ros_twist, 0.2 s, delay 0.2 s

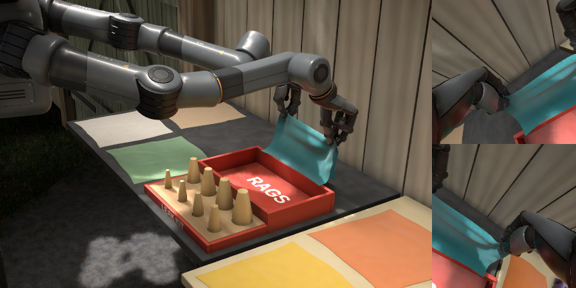R 787 -290 162, 0 0 -100, 98 22 0, 0, tips 16 38 125, 24 51 125, 6 51 124, -14 43 56. L 743 -101 167, 2 2 -100, -97 -23 -2, 0, tips 17 -41 122, 24 -56 125, 6 -54 125, -14 -43 56. Base. Camera 113 -1460 722, 27 87 -40, 95 -30 0

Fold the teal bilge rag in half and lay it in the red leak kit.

right_twist: {linear: {x: 0.014, y: 0.001, z: 0.031}, angular: {x: 0.00, y: 0.00, z: 0.00}}
right_gripper: {position: 0.000}
right_thumb: {thumb_x: 0.000, thumb_y: 0.000, thumb_z: 0.000}
right_index: {index_x: 0.000, index_y: 0.000, index_z: 0.000}
right_middle: {middle_x: 0.000, middle_y: 0.000, middle_z: 0.000}
right_ring: {ring_x: 0.000, ring_y: 0.000, ring_z: 0.000}
left_twist: {linear: {x: 0.014, y: 0.006, z: 0.028}, angular: {x: 0.01, y: -0.06, z: 0.00}}
left_gripper: {position: 0.000}
left_thumb: {thumb_x: 0.000, thumb_y: 0.000, thumb_z: 0.000}
left_index: {index_x: 0.000, index_y: 0.000, index_z: 0.000}
left_middle: {middle_x: 0.000, middle_y: 0.000, middle_z: 0.000}
left_ring: {ring_x: 0.000, ring_y: 0.000, ring_z: 0.000}
cmd_vel: {linear: {x: 0.000, y: 0.000}, angular: {z: 0.00}}
